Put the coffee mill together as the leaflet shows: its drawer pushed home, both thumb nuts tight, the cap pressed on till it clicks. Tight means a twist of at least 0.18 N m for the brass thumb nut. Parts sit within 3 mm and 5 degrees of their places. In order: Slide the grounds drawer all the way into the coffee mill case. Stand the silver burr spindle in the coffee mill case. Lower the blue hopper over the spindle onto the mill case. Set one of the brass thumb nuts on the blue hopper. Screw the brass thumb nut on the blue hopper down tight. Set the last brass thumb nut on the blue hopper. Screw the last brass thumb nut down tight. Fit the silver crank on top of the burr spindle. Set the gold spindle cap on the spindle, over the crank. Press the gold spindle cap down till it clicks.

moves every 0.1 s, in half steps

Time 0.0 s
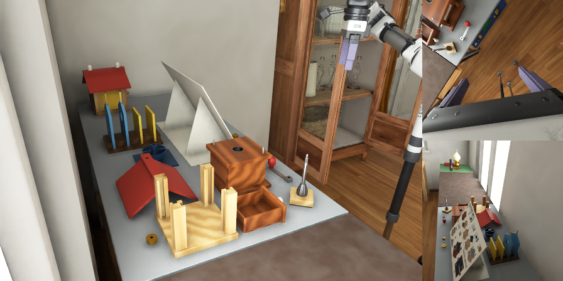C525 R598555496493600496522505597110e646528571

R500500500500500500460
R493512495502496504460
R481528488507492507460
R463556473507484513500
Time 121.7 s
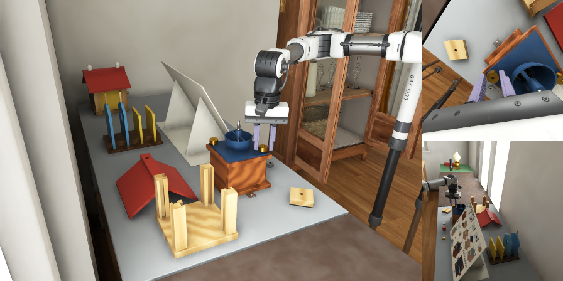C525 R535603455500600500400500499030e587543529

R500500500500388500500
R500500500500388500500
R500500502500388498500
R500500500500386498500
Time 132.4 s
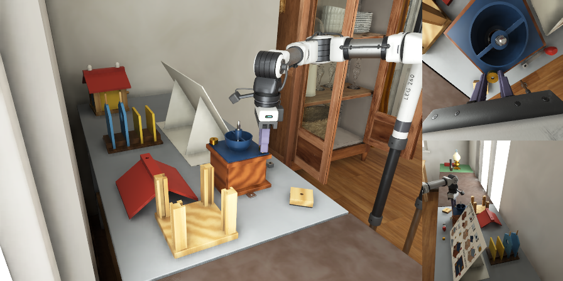C525 R535603455500600500512500599025e587547528

R502500500500588500500
R502500500500560500500
R502500500500546500500
R502500500500542500500
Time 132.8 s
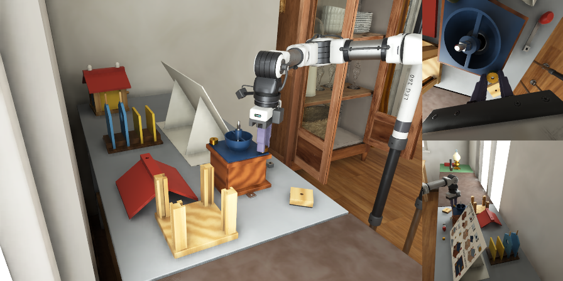C525 R535603455500600500554500584025e587549528

R502500500500542500500
R502500500500542500500
R502500500500542500500e500512496
R502500500500540500500
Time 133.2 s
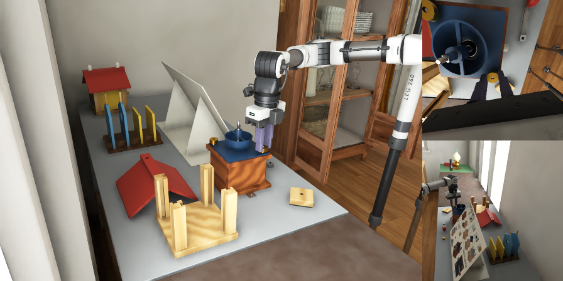C525 R535603455500600500576500565025e588550528

R502500500500526500500
hold
hold
R502500500500514500500
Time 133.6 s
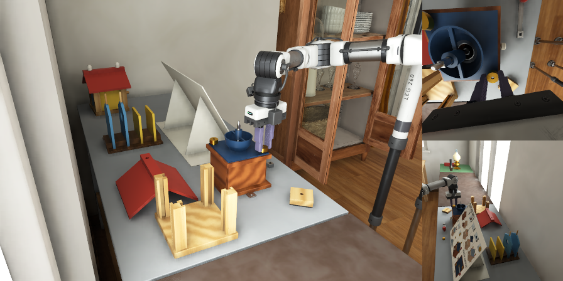C525 R535603455500600500582500557025e588551528

R502500500500530500500
R502500500500538500500
R502500500500536500500
R502500500500522498500
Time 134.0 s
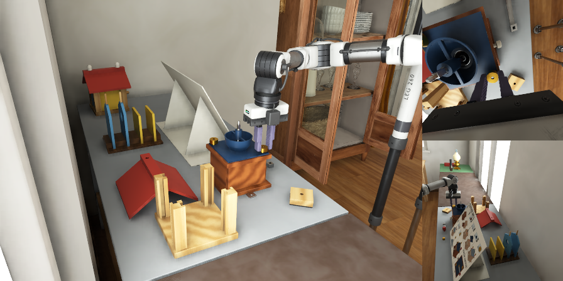C525 R535603455500600500593500535025e588552528

hold
hold
R502500500502516500500
R502500500502532500500
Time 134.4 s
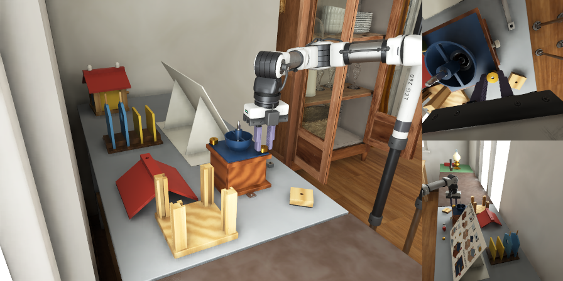C525 R535603455500600501596500528025e588552527

R502500500500540500500
R502500500500538500500
R500500500500524500500
R502500500500510498500
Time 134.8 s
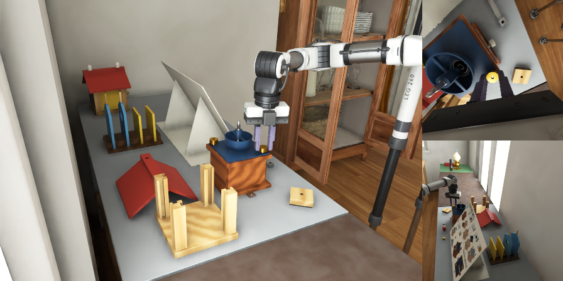C525 R535603455500600500600500508025e588553527

hold
hold
R502500500500502500510
R502500500500502500505
hold
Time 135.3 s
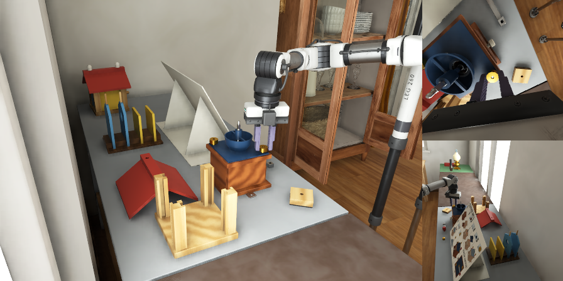C525 R535603455500600500600500507029e588553527

R500500502
R500496502
R500476500
R500454500502496500500
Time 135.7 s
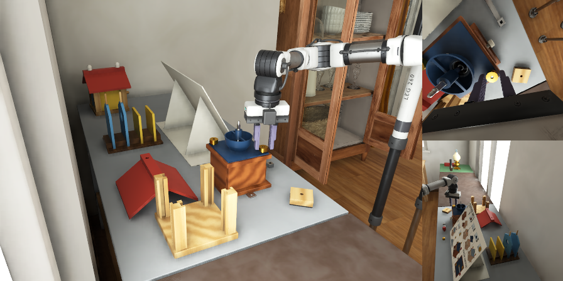C525 R535601455500600500600500506030e588552527

R500452502502482502500
R501466506502468504500
R503488512505450506500
R505502516509436505500
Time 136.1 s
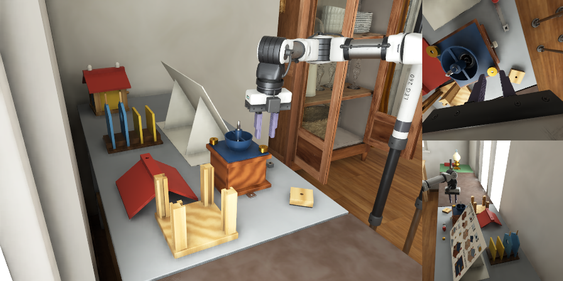C525 R535594456497600502596502527030e588547529

R505512516510430505500e509496511
R505512516509428505500
R505512516509428505500
R506512518510428505500
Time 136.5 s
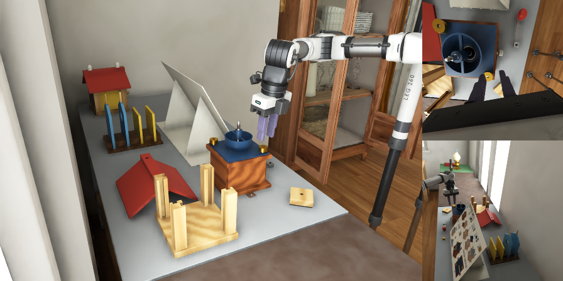C525 R536597459491599506570502571030e590546532

R505512516510430505500
R505512514509430505500
R505512514509428505500
R505512514509428505500
